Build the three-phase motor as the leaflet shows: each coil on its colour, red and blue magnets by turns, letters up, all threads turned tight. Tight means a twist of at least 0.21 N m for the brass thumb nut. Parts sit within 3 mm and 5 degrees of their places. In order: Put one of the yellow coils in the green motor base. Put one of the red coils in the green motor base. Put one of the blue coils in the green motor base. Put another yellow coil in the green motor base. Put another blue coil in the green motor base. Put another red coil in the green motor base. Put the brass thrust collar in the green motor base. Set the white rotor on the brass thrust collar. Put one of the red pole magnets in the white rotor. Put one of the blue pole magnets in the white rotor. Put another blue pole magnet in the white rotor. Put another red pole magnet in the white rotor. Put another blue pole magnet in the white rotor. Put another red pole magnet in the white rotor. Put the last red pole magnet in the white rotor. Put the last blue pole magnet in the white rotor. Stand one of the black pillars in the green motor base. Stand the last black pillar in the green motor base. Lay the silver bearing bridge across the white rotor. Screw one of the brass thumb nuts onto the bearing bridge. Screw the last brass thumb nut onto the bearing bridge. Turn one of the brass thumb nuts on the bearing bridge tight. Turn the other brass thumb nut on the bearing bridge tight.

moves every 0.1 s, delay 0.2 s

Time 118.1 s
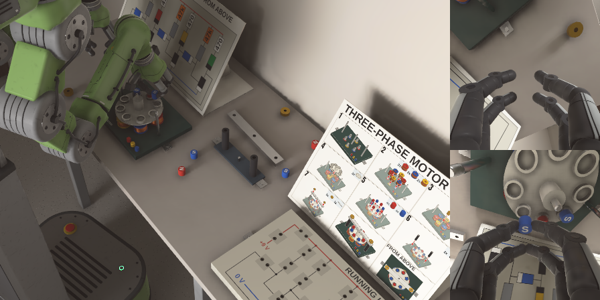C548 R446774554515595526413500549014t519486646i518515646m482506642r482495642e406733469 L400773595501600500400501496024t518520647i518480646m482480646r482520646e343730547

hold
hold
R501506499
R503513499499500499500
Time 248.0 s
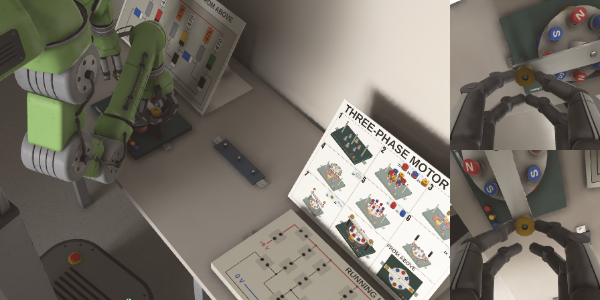C548 R448771524500600500594500534022t518481647i518520646m482513644r482489644e423736457 L413771566500600500533500406022t518519647i518481646m482494642r482508642e353717518

Rt500498500i500502500m500504501r500496501 Lt500501500i500498500m500498500r500502500
Rt500498500i500503500m500504501r500496501 L500500499t500502500i500498500m500497500r500503500
Rt500497500i500503500m500504501r500496500 Lt500502499i500497499m500496500r500503500
Rt500495499i500504500m500506500r500492500 Lt500505499i500496499m500489502r500509502
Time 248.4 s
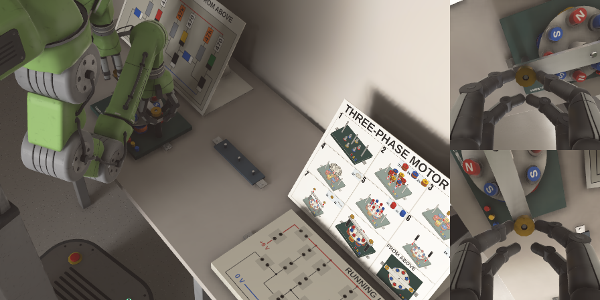C548 R449771524500600500594500534026t518479647i518521646m482516645r482486645e423736457 L413771566500600500533500406026t518521647i518479647m482493642r482509642e353717518

Rt500497500i500502500m500506501r500493501 Lt500503500i500497500m500488504r500511504
Rt500499500m500505501r500494501 Lm500488504r500511504
Lr500508502
R500500500500494500500r500498500 L500500498500494500500m500495501
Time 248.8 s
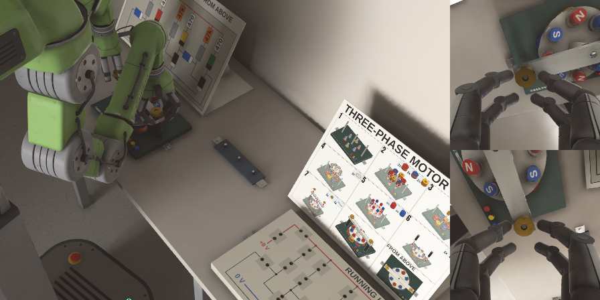C548 R449771524500600500594500534035t518474647i518525646m482522646r482478646e423736457 L413771566500600500533500406034t518525647i518476646m482482645r482518645e353717518

R502500500500483500500m500501500 L500500497500483500500r500503501
R504499502500469500500 L502499495500470500500
R505499503500457500500 L503499494500459500500
R505499505500448500500 L505499494500451500500
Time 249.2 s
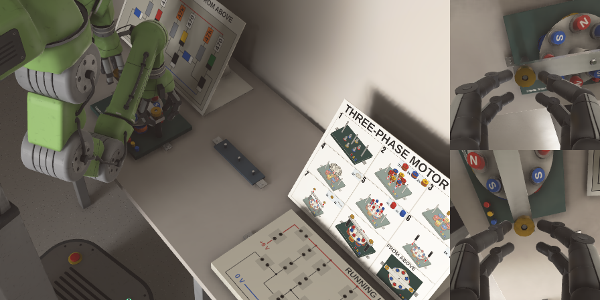C548 R449771525500600500590500544034t518475647i518525646m482524646r482476646e423736458 L413772565500600500543500410034t518525647i518475646m482476646r482524646e353718518

R504500506500444500500 L506500495500447500500
R503500508501442500500 L507500496500445500500
R501499508501441500500 L508500497500444500500
R499499508500441500500 L508499499500444500500
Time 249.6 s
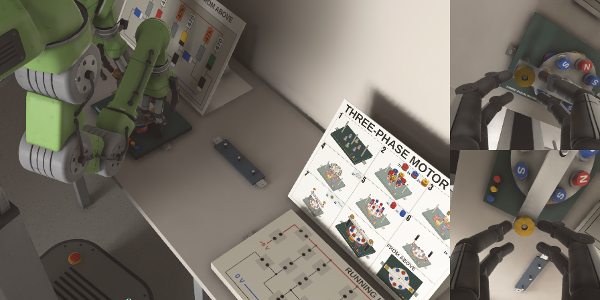C548 R451771527500600499540500592034t518475647i518525646m482525646r482475646e424733459 L415771563500600500590500456034t518525647i518475646m482476646r482525647e354721518

R497499508500441500500 L508499501500444500500
R495499507500441500500 L507499503500444500500
R493499506500441500500 L506499504500444500500
R492499505500441500500 L505499505500444499500
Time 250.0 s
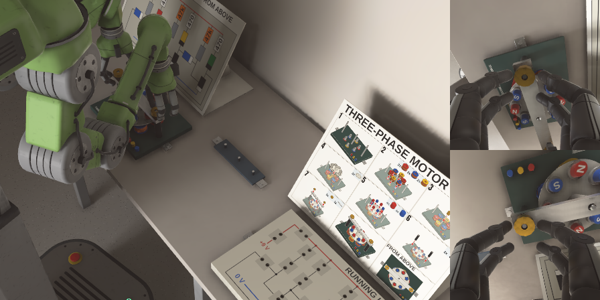C548 R451771531500600500448500585034t518475647i518525646m482525646r482475646e425729461 L419772563500600500590500544034t518525647i518475646m482475646r482525647e357725520

R492499503501441500500 L504500507500443500500
R491500501501441500500 L502500507500443500500
R490500500500441500500 L501499508500444500500
R491499497500442500500 L499499507500444500500
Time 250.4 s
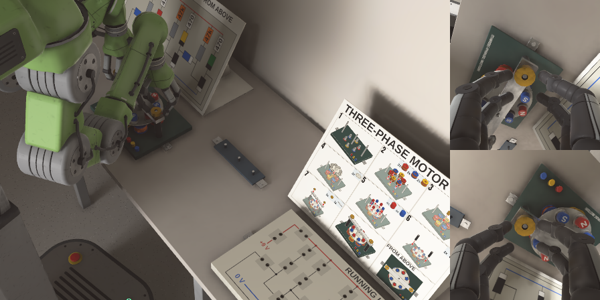C548 R448771533500600500404500527034t518475647i518525646m482525646r482475646e424726462 L421772566500600500539500592034t518525647i518475646m482475646r482525647e361729522

R491499496500442500500 L497499508500444500500
R492499494500441500500 L495500507500444500500e501504504
R493500492500441500500e498494495 L494499506500444500500e499501502
R495500491500441500500e497492490 L493499504500444500500
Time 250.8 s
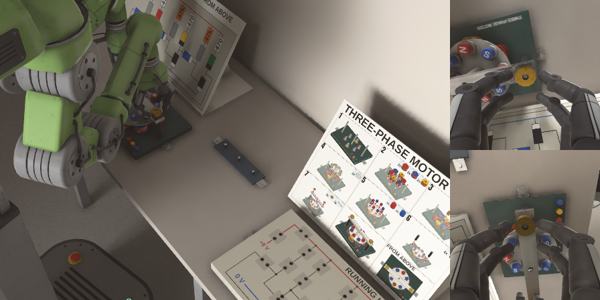C548 R444771532500600500422500437034t518475647i518525646m482525646r482475646e423722460 L421771570500600500451500587034t518525647i518475646m482475646r482525647e362732525

R497500490500441500500e497495490 L492500503500444500500
R499499491500441500500e498497491 L492499502500444500500
R501499491500441500500 L491500500500444500500
R503499491500441500500 L491499499500444500500
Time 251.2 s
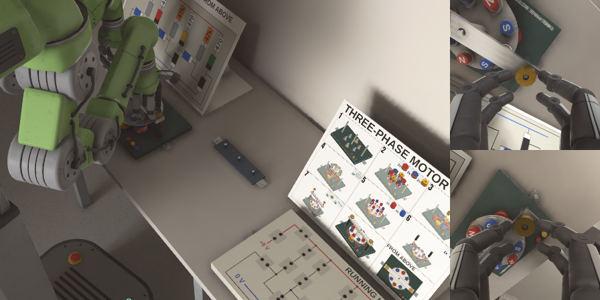C548 R443771529500600500497500400034t518475647i518525646m482525646r482475646e422719456 L418772572500600500403500524034t518525647i518475646m482475646r482525647e362733525

R504500491500441500500 L491500497500444500500
R505500493500443500500 L492500495500446500500
R506499494500445500500 L493500494500449500500
R506499496500452500500 L495499494500455500500
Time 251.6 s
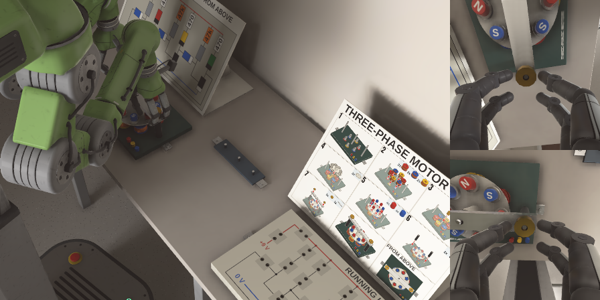C548 R444771525500600500573500432034t518475647i518525646m482525646r482475646e421717452 L415771571500600500416500446034t518525647i518475646m482475646r482525647e360737525

R505499498500461500500e501521503 L497499495500463500500e493485494
R503500499500474500500 L498500496499475500500e495486495
R502499500500488500500 L499500498500488500500e498494498
hold
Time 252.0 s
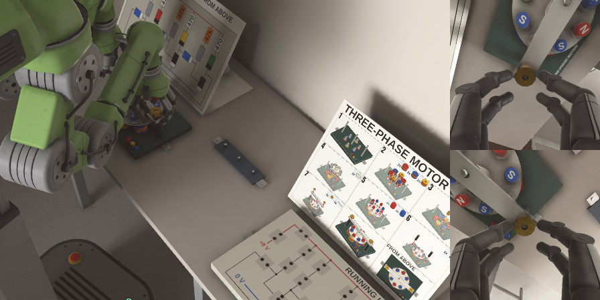C548 R447771524500600500599500489034t518475647i518525646m482525646r482475646e421717452 L413771569500600500461500408034t518525647i518475646m482475646r482525647e358735522

hold
R499500499
Rt501506499i500495500m500495500r500504500 Lt500494500i500505500m500504500r500494500
hold
Rt500506499r500504500 Lt500494500m500504500r500494500
